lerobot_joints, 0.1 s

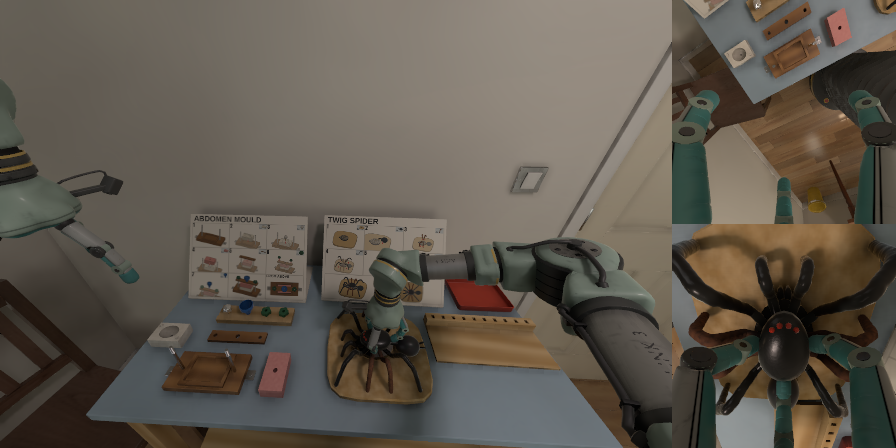R joints 92 27 -109 101 -117 85 -100, 486 -111 73, 0 0 -100, 85 -52 0, 56, tips 0 -37 146, 32 18 146, -31 17 146. L joints 147 66 -118 106 -115 139 -105, 367 400 396, 0 0 -100, 0 -100 0, 142, tips 0 82 147, 71 -41 147, -71 -41 147. Torso joints 372. Base. Camera 116 3 632, 87 1 -50, 1 -100 0
{"right_j1.pos": 91.7, "right_j2.pos": 27.3, "right_j3.pos": -108.5, "right_j4.pos": 100.8, "right_j5.pos": -116.8, "right_j6.pos": 85.3, "right_j7.pos": -99.8, "right_grip.pos": 40, "right_thumb_x.pos": 0.0, "right_thumb_y.pos": -36.7, "right_thumb_z.pos": 146.4, "right_index_x.pos": 32.0, "right_index_y.pos": 18.1, "right_index_z.pos": 146.2, "right_middle_x.pos": -30.5, "right_middle_y.pos": 17.3, "right_middle_z.pos": 146.2, "left_j1.pos": 147.4, "left_j2.pos": 66.2, "left_j3.pos": -118.0, "left_j4.pos": 106.0, "left_j5.pos": -115.5, "left_j6.pos": 139.2, "left_j7.pos": -104.5, "left_grip.pos": 100, "left_thumb_x.pos": 0.0, "left_thumb_y.pos": 82.0, "left_thumb_z.pos": 146.6, "left_index_x.pos": 71.1, "left_index_y.pos": -41.0, "left_index_z.pos": 146.5, "left_middle_x.pos": -71.1, "left_middle_y.pos": -41.0, "left_middle_z.pos": 146.5, "t1.pos": 371.5, "forward.pos": 0.0, "left.pos": 0.0, "turn_left.pos": 0.0}

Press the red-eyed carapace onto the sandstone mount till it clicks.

{"right_j1.pos": 90.6, "right_j2.pos": 27.0, "right_j3.pos": -108.9, "right_j4.pos": 100.3, "right_j5.pos": -117.4, "right_j6.pos": 84.6, "right_j7.pos": -99.5, "right_grip.pos": 29, "right_thumb_x.pos": 0.0, "right_thumb_y.pos": -20.4, "right_thumb_z.pos": 141.7, "right_index_x.pos": 12.9, "right_index_y.pos": 4.3, "right_index_z.pos": 138.3, "right_middle_x.pos": -11.3, "right_middle_y.pos": 4.9, "right_middle_z.pos": 139.2, "left_j1.pos": 147.2, "left_j2.pos": 66.0, "left_j3.pos": -118.0, "left_j4.pos": 105.7, "left_j5.pos": -115.4, "left_j6.pos": 139.0, "left_j7.pos": -104.5, "left_grip.pos": 100, "left_thumb_x.pos": 0.0, "left_thumb_y.pos": 82.0, "left_thumb_z.pos": 146.6, "left_index_x.pos": 71.1, "left_index_y.pos": -41.0, "left_index_z.pos": 146.5, "left_middle_x.pos": -71.1, "left_middle_y.pos": -41.0, "left_middle_z.pos": 146.5, "t1.pos": 371.4, "forward.pos": 0.0, "left.pos": 0.0, "turn_left.pos": 0.0}
